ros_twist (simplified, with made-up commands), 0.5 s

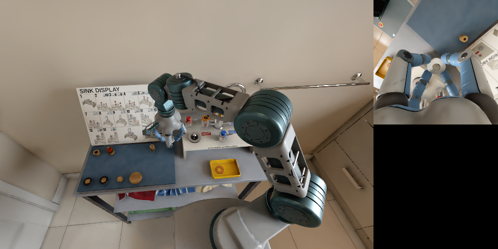R 415 193 166, 0 0 -100, 100 -3 0, 37, tips 0 -27 157, 29 0 158, 0 28 157, -27 0 157. Base. Head -5 50. Camera 16 156 727, 64 -6 -77, -9 -100 0

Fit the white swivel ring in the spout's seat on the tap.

twist: {linear: {x: 0.080, y: -0.198, z: 0.089}, angular: {x: 0.01, y: -0.01, z: -0.68}}
gripper: {position: 0.022}
thumb: {thumb_x: 0.000, thumb_y: 0.000, thumb_z: 0.000}
index: {index_x: 0.000, index_y: 0.000, index_z: 0.000}
middle: {middle_x: 0.001, middle_y: -0.002, middle_z: -0.001}
ring: {ring_x: 0.000, ring_y: 0.000, ring_z: 0.000}
cmd_vel: {linear: {x: 0.000, y: 0.000}, angular: {z: 0.000}}
head: {pan: 0.00, tilt: 0.00}
